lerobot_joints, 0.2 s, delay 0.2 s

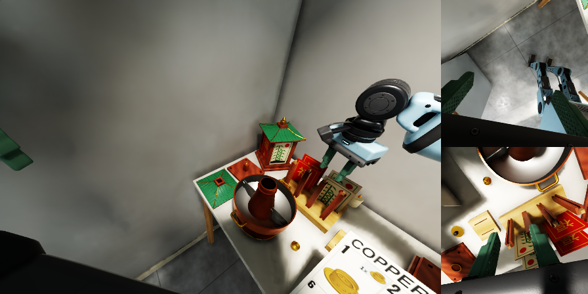R joints 113 45 -85 97 96 -99 -65, 496 -241 299, 1 1 -100, 88 48 1, 42. L joints 43 114 12 123 132 -107 37, 240 399 466, 0 0 -100, 0 -100 0, 110. Torso joints 480. Base. Camera 146 17 614, 77 16 -62, 20 -98 0
{"right_j1.pos": 113.0, "right_j2.pos": 44.9, "right_j3.pos": -84.6, "right_j4.pos": 97.3, "right_j5.pos": 95.8, "right_j6.pos": -98.8, "right_j7.pos": -65.4, "right_grip.pos": 38, "left_j1.pos": 42.9, "left_j2.pos": 114.3, "left_j3.pos": 11.7, "left_j4.pos": 123.2, "left_j5.pos": 132.0, "left_j6.pos": -107.4, "left_j7.pos": 36.6, "left_grip.pos": 100, "t1.pos": 480.0, "forward.pos": 0.0, "left.pos": 0.0, "turn_left.pos": 0.0}

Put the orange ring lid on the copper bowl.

{"right_j1.pos": 113.7, "right_j2.pos": 54.1, "right_j3.pos": -83.3, "right_j4.pos": 104.4, "right_j5.pos": 97.3, "right_j6.pos": -100.9, "right_j7.pos": -40.4, "right_grip.pos": 38, "left_j1.pos": 42.7, "left_j2.pos": 114.3, "left_j3.pos": 11.7, "left_j4.pos": 123.1, "left_j5.pos": 131.9, "left_j6.pos": -107.4, "left_j7.pos": 36.5, "left_grip.pos": 100, "t1.pos": 480.0, "forward.pos": 0.0, "left.pos": 0.0, "turn_left.pos": 0.0}
